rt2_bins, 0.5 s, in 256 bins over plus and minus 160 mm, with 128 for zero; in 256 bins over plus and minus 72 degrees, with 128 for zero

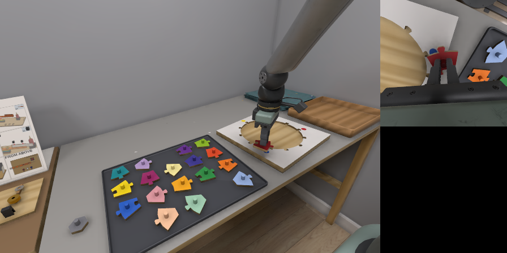R 447 -131 81, -1 0 -100, -43 90 0, 11. Base. Camera 95 323 437, 79 -39 -47, -47 -88 -7

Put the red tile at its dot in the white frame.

0 147 32 128 129 127 164 255 128 128 128
